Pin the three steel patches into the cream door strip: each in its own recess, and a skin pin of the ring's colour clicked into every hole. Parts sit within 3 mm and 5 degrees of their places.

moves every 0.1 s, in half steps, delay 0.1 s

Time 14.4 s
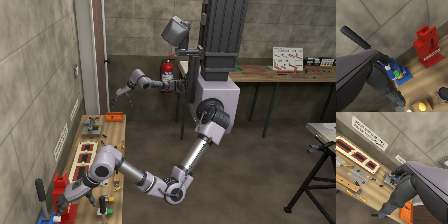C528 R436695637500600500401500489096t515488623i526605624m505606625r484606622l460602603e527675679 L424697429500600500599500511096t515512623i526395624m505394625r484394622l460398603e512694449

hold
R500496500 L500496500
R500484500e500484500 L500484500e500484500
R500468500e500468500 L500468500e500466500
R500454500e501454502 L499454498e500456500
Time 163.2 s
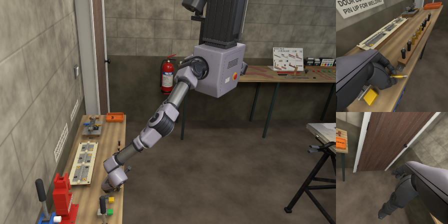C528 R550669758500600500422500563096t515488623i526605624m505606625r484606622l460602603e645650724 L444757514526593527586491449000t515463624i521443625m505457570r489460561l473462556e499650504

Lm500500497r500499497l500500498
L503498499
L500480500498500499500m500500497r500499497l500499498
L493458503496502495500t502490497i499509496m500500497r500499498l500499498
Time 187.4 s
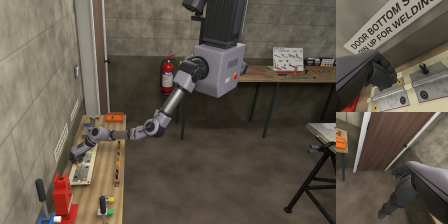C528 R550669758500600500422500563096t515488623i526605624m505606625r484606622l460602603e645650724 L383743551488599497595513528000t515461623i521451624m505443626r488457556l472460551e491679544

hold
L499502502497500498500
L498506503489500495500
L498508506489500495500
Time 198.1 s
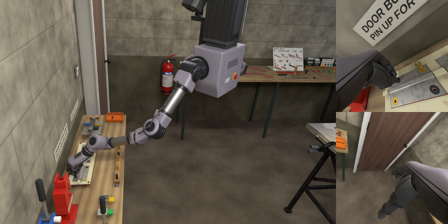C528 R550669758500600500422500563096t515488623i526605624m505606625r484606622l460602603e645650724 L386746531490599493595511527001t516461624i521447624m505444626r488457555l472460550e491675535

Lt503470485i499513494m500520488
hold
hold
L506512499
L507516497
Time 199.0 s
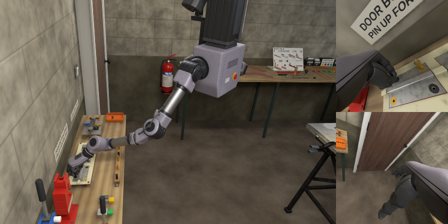C528 R550669758500600500422500563096t515488623i526605624m505606625r484606622l460602603e645650724 L386748532490599493596512527000t516460624i521447624m505444625r488457555l472460550e491676536

Lt504469484i499513494m500518491
hold
hold
L511518498
L508512498
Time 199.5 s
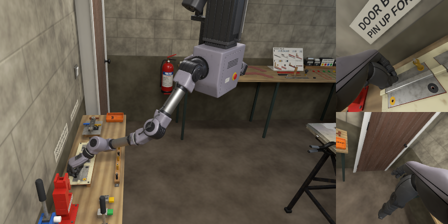C528 R550669758500600500422500563096t515488623i526605624m505606625r484606622l460602603e645650724 L386749532489599493595513527000t516460623i521448624m505443625r488457555l472460550e491676537

L507508497
L504504498
L501498498
L498494499
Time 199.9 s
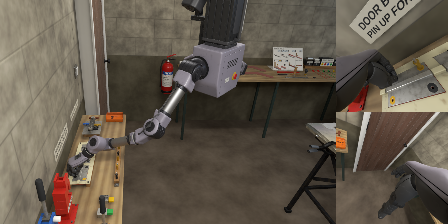C528 R550669758500600500422500563096t515488623i526605624m505606625r484606622l460602603e645650724 L386748532490599493595512527000t516460623i521447624m505443626r488457555l472460550e491676536

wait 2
Lt501484493i499507497m500510495
L498498499t500499500i500501500m500501500
Lt500501500i500499500m500499500
L500500500
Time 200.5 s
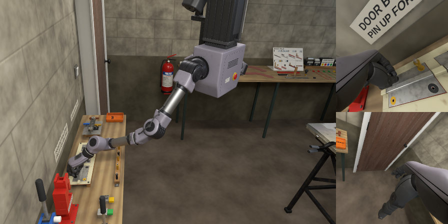C528 R550669758500600500422500563096t515488623i526605624m505606625r484606622l460602603e645650724 L386748532490599493595511527002t516461624i521447624m505443626r488457555l472460550e491675536

Lt500499499i500499499m500499499
Lt500500499i500499499
L500496500t500504499i501495500m500495499r500500501
L500490500t499509500i501489501m500492499r500502505l500501504
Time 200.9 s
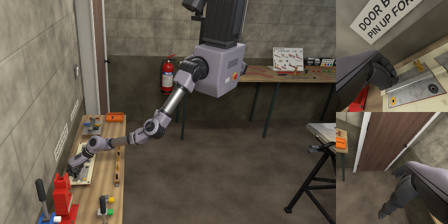C528 R550669758500600500422500563096t515488623i526605624m505606625r484606622l460602603e645650724 L386748532490599493595511527005t516463624i521445624m505440626r488457555l472460550e491675536

L501476498t499510501i501488502r500503506l501503505
L503462502t499506501i501493501m500497500r500502507l501502506
L516456515500502500500r500500506l500501505
L535462535500504500500r500500504l500500504
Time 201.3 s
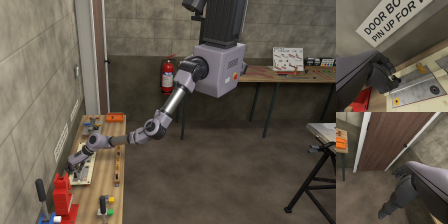C528 R550669758500600500422500563096t515488623i526605624m505606625r484606622l460602603e645650724 L386743532490599493595512527024t515472624i522433625m505433625r489460562l473462555e492674532

L556480553502506501500
L569494567503508499500r500500501
L576502574503508499500
L573504574503508499500
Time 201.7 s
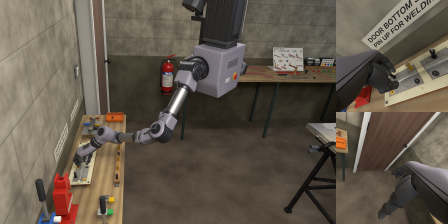C528 R550669758500600500422500563096t515488623i526605624m505606625r484606622l460602603e645650724 L397738542489599493596512524025t515473624i522433625m505433625r489460566l473462559e500672523

L567504565503506499500
L563502560503506499500
L565502564503508499500
L571504570502508501500
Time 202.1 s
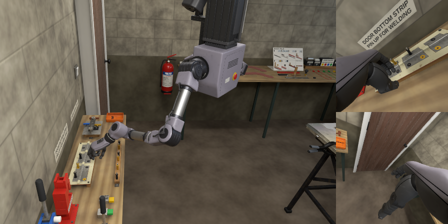C528 R550669758500600500422500563096t515488623i526605624m505606625r484606622l460602603e645650724 L412738557489599495597512519025t515473624i522433625m505433625r489460566l473462559e511677523

L571504570502506501500
L574504573503508499500
L569508567503508499500
L558516557503506499500
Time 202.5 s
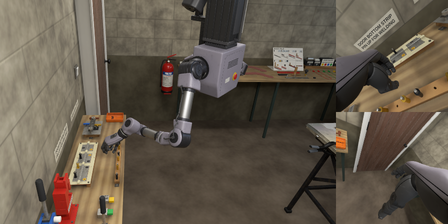C528 R550669758500600500422500563096t515488623i526605624m505606625r484606622l460602603e645650724 L428738573488599497598513514025t515473624i522433625m505433625r489460566l473462559e525685531

L540530538
L516538515
L501540503
L499536502
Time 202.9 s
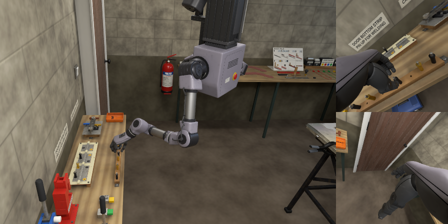C528 R550669758500600500422500563096t515488623i526605624m505606625r484606622l460602603e645650724 L437743581488599499599512511025t515473624i522433625m505433625r489460566l473462559e535690540

L500524500
hold
hold
hold
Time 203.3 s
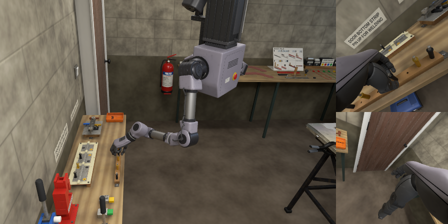C528 R550669758500600500422500563096t515488623i526605624m505606625r484606622l460602603e645650724 L436749581488599499599512511025t515473624i522433625m505433625r489460566l473462559e535690542

hold
Lt500497500i500503500m500503500
Lt500495500i500504500m500505500
Li500504500m500505500
Lt500496500i500504500m500505500
Lt500496500i500504500m500505500
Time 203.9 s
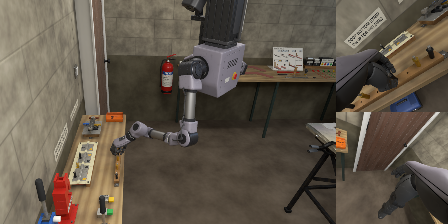C528 R550669758500600500422500563096t515488623i526605624m505606625r484606622l460602603e645650724 L436749581488599499599512511017t515469624i522437625m505438625r489460566l473462559e535690542

Lt500496500i500504500m500505500
Lt500496500i500505500m500505500
Lt500496500i500505500m500505500
Lt500501500i500505500m500500499
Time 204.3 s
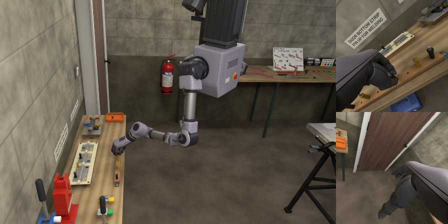C528 R550669758500600500422500563096t515488623i526605624m505606625r484606622l460602603e645650724 L436749581488599499599512511008t515465624i521442625m505443626r489460566l473462559e535690542

Lm500499499
Lt501486496i500505498m500507497r500500499l500500499
Lt503474490i499509496m500513495r500500497l500500497
L500488500t502477491m500512495
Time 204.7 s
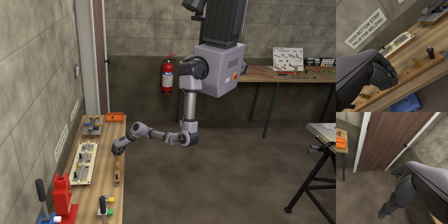C528 R550669758500600500422500563096t515488623i526605624m505606625r484606622l460602603e645650724 L436749581488599499599512511005t515465624i521446625m505444625r489460566l473462559e535690542

L500468500t502476490i499510496m500514493r500500497l500500498
L485460505t502477490i499510495r500500497l500500498
L458464513l500500498
L430474523i499509496r500500497l500500498
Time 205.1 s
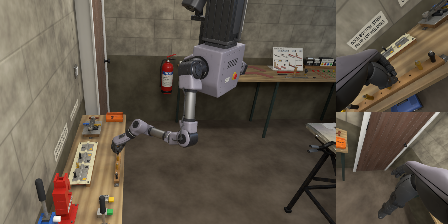C528 R550669758500600500422500563096t515488623i526605624m505606625r484606622l460602603e645650724 L435744582488599499599512511002t515462624i521446625m505444626r489460562l473462556e534690540

L413486527
L409494529t502476489i499509496m500516491r500499497l500499498
L409496529t503473487i499511495m500517490
L412496528t503470485i499513494m500519489r500499498l500499498
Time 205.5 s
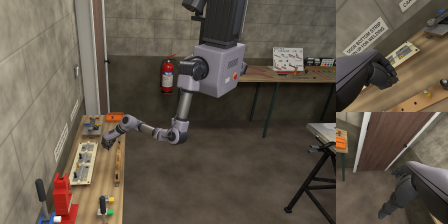C528 R550669758500600500422500563096t515488623i526605624m505606625r484606622l460602603e645650724 L418740587488599499599512511001t515461624i521446624m505444626r488459559l473462554e519691548

L421498525t503469484i499514494m500520489r500499498
L420498524r500499499l500499499
L411496526i499513494r500499499
L408496528
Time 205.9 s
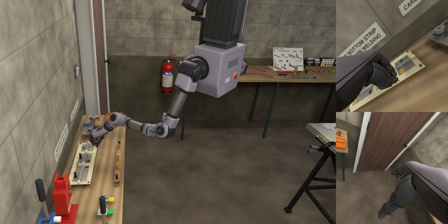C528 R550669758500600500422500563096t515488623i526605624m505606625r484606622l460602603e645650724 L400740593488599499599512511000t515461624i521447624m505444626r488458556l473461552e503690561

L409496529
L427506524
L457520515
L484524506499502502500m500521487l500499499
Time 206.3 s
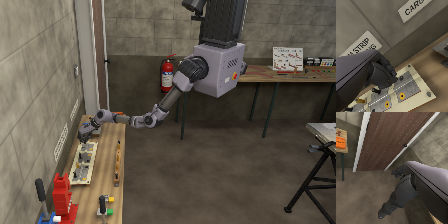C528 R550669758500600500422500563096t515488623i526605624m505606625r484606622l460602603e645650724 L381740599488599499599512511000t515461623i521447624m505444626r488457556l472461551e487682575

L496514502
Lt503473487i499511495m500519488
Lt502479491i499507497m500516491
hold
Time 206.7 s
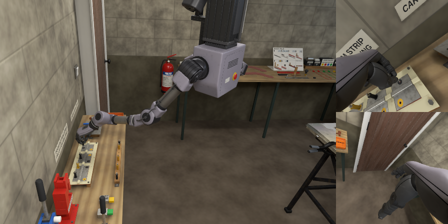C528 R550669758500600500422500563096t515488623i526605624m505606625r484606622l460602603e645650724 L378743599488599499599512510000t515461624i521447624m505444626r488457556l472460550e484680578

hold
L500502500
L499506502495498497500
L498508503489498495500
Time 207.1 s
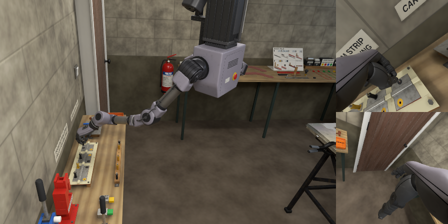C528 R550669758500600500422500563096t515488623i526605624m505606625r484606622l460602603e645650724 L378743599488599499599513510001t516461624i521447624m505444626r488457556l472460550e484681578

L498508503
L500510500497500498500
L501512498
L503512499t501479491m500517490
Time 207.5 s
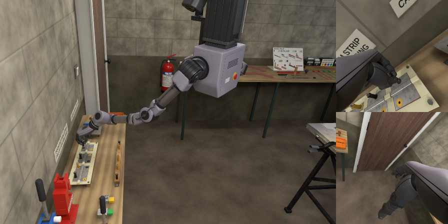C528 R550669758500600500422500563096t515488623i526605624m505606625r484606622l460602603e645650724 L378745600490599493599511510001t516461624i521447624m505444626r488457556l472460550e482679582

L503512499t501477490i499508497
L503514499t502474488i499510496m500519489
L503512499t502471486i499511495m500520488
Lt503470485i499512495m500521487
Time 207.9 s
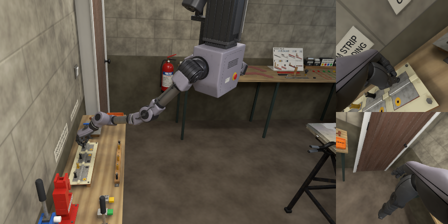C528 R550669758500600500422500563096t515488623i526605624m505606625r484606622l460602603e645650724 L378747600490599493599510510001t515461624i521447624m505444625r488457556l472460550e482678583

hold
hold
L507512497
L509518497
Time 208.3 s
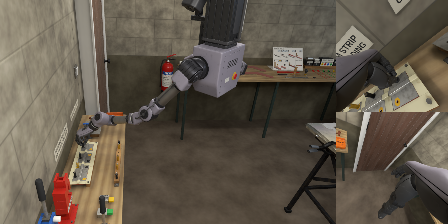C528 R550669758500600500422500563096t515488623i526605624m505606625r484606622l460602603e645650724 L378747600490599493599511510000t515461624i521447624m505444625r488457556l472460550e482678583

L509522497
L512526496
L516532494
L514530493
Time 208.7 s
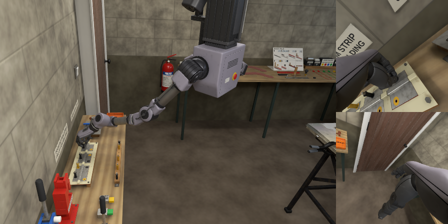C528 R550669758500600500422500563096t515488623i526605624m505606625r484606622l460602603e645650724 L378748600490599493599511510000t516461623i521447624m505444625r488457556l472460550e482678583

Lt504469484i499514493m500518491
L516528494499500497500
hold
hold
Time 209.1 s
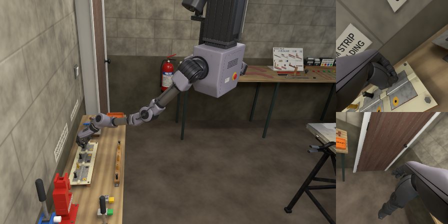C528 R550669758500600500422500563096t515488623i526605624m505606625r484606622l460602603e645650724 L378749600489599493599512510000t516460623i521448624m505444625r488457556l472460550e482678583

L512520493
L509514494
L507508497
L504504498
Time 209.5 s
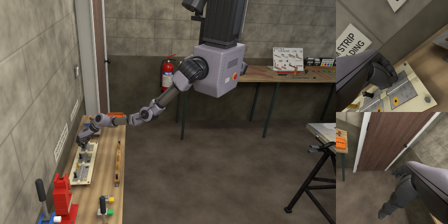C528 R550669758500600500422500563096t515488623i526605624m505606625r484606622l460602603e645650724 L378749600489599493599512510000t516460623i521448624m505444626r488457556l472460550e482679583

L501498498
L498494499
L497492501
hold
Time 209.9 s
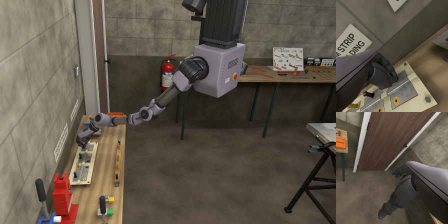C528 R550669758500600500422500563096t515488623i526605624m505606625r484606622l460602603e645650724 L378748600490599493599510510000t516460623i521448624m505443626r488457556l472460550e482678583

L497494501
hold
Lt503476489i499510495m500515492
L497496501t501492497i500503499m500505498
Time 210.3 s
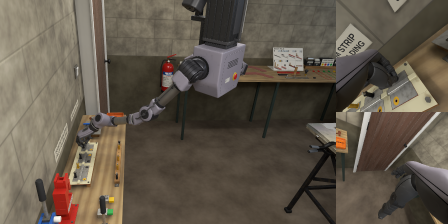C528 R550669758500600500422500563096t515488623i526605624m505606625r484606622l460602603e645650724 L378748600490599493599510510000t516460623i521448624m505443626r488457556l472460550e482678583

L497498501t500501500i500499500m500499500
hold
Lm500499500
Lt500500499i500499500
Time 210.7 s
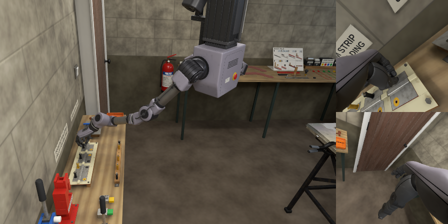C528 R550669758500600500422500563096t515488623i526605624m505606625r484606622l460602603e645650724 L378748600490599493599511510005t516463624i521446624m505441627r488457556l472460550e481678583

Lt500501499i500497500m500498499
L501498498t500506500i501491500m500493499r500501503l500501503
L501492498t499510501i501488501m500491499r500502506l501502505
L500478500t499508501i501491501m500494500r500503507l501502506
L503464502m500498500r500501506l500501505
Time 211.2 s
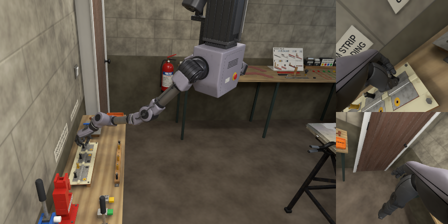C528 R550669758500600500422500563096t515488623i526605624m505606625r484606622l460602603e645650724 L378747600490599493599511510017t516469624i522438624m505435626r488459559l473461553e482678583

L521456501500498500500t500501500r500500504l500501504
L545460501502496501500r500500503
L574480500502494501500
L592496503502492501500
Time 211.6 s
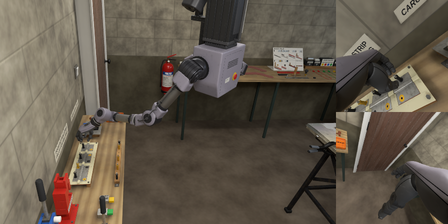C528 R550669758500600500422500563096t515488623i526605624m505606625r484606622l460602603e645650724 L383738600490599494599511512025t515473624i522434625m505433626r489460565l473463559e488683577

L600504504503490499500
L593504504503492499500
L587504502502492501500
L584504503502492501500
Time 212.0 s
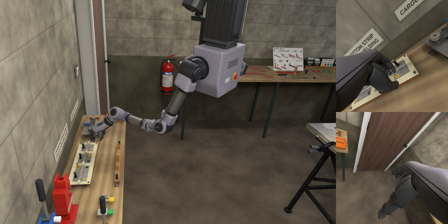C528 R550669758500600500422500563096t515488623i526605624m505606625r484606622l460602603e645650724 L403738601489599495598512518025t515473624i522434625m505433626r489460566l473463559e505691570

L590504504504492501500
L594506502504492501500
L593512501502492501500
L577520503502492501500
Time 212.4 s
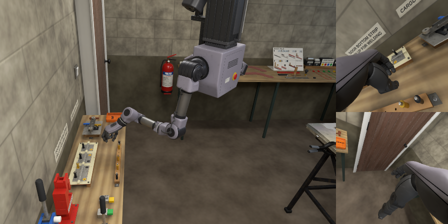C528 R550669758500600500422500563096t515488623i526605624m505606625r484606622l460602603e645650724 L423738601488599496596513524025t515473624i522434625m505433626r489460566l473463559e523695567

L548530503
L518536502
L503538499
L500536500
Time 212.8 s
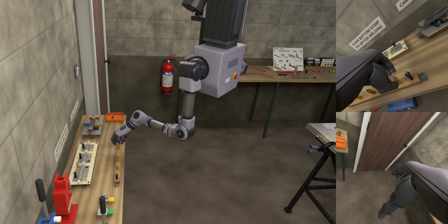C528 R550669758500600500422500563096t515488623i526605624m505606625r484606622l460602603e645650724 L434744602487599497595513528025t515473624i522434625m505433626r489460566l473463559e534696568

L500522500
hold
hold
L500500500
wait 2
Lt500497500i500502500m500504499
Lt500496500i500504500m500506499
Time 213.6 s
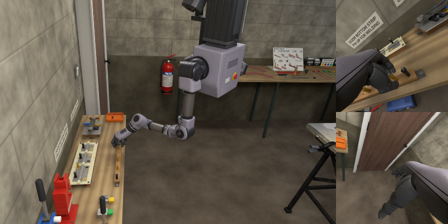C528 R550669758500600500422500563096t515488623i526605624m505606625r484606622l460602603e645650724 L434749602488599497595513528025t515473624i522434625m505433626r489460566l473463559e533696568

Lm500505500
Lt500497500i500504500m500504500
Lt500497500i500504500m500504500
Lt500497500i500504500m500505500
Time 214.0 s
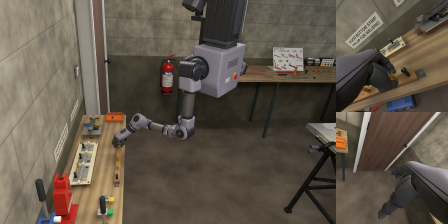C528 R550669758500600500422500563096t515488623i526605624m505606625r484606622l460602603e645650724 L434749602488599497595513528016t515469624i522438625m505439625r489460566l473463559e533696568

Lt500497500i500504500m500504500
Lt500497500i500504500m500505500
Lt500496500i500504500m500505500
Lt500501500i500505500m500499500
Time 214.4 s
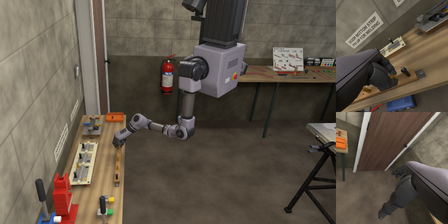C528 R550669758500600500422500563096t515488623i526605624m505606625r484606622l460602603e645650724 L434749602488599497595513528008t515466624i521443625m505444625r489460566l473463559e533696568

Li500505500m500499499
Lt500493498i500502499m500505498
Lt502479493i499507497m500511496r500499498l500499498
Lt503472489i499510495m500513494r500500497l500500497
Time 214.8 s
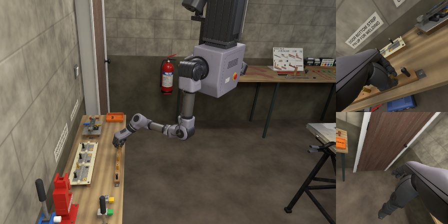C528 R550669758500600500422500563096t515488623i526605624m505606625r484606622l460602603e645650724 L434749602488599497595513528006t515466624i521447626m505444625r489460566l473463559e533696568

L500488500t503475490m500513493r500500497
L500466500m500514492r500500497l500500498
L478456497t502477491r500500497l500500498
L445464493r500500497l500500498
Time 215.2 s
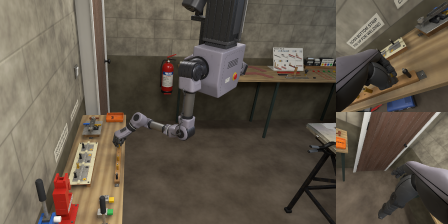C528 R550669758500600500422500563096t515488623i526605624m505606625r484606622l460602603e645650724 L434747602488599497595513528002t516463624i521447625m505445626r489460563l473463556e534696568

L418476490
L405488488r500499497l500499498
L405494488t502476489i499511495m500515492l500499498
L414496489t502473487i499512494m500517491r500499498l500499498
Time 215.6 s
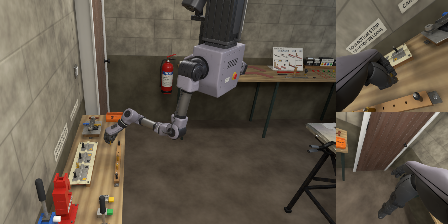C528 R550669758500600500422500563096t515488623i526605624m505606625r484606622l460602603e645650724 L418741600488599497595513528001t516463624i521447625m505445626r489460559l473462554e519695567

L412496488t503470485i499514494m500518490r500499498
L403496487500500500500t503469484i499514493m500519489l500499499
L417504489m500520488r500499499
L449518493l500499499
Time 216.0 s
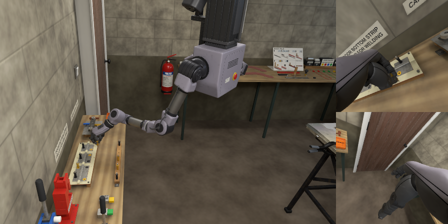C528 R550669758500600500422500563096t515488623i526605624m505606625r484606622l460602603e645650724 L398740597488599497595512528000t516461624i521448624m505445626r488458556l473461552e501690570

L481524497
L493514500
Lt502473487i499512495m500519489r500499500
Lt500480491i499508496m500516491l500499500
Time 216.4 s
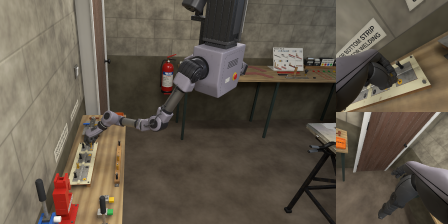C528 R550669758500600500422500563096t515488623i526605624m505606625r484606622l460602603e645650724 L391743596488599497595512528000t516461623i521448624m505445626r488458556l472460551e495687573

hold
hold
Li499508497
hold
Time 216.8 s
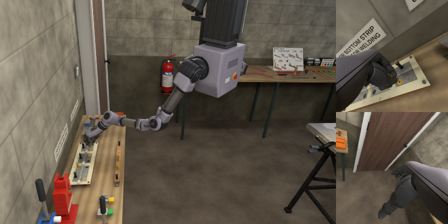C528 R550669758500600500422500563096t515488623i526605624m505606625r484606622l460602603e645650724 L391743596488599497595512528001t516462624i521448624m505445626r488457556l472459551e495687573

hold
L500502500497500498500
L498504503490500493500
L497506505487500494500
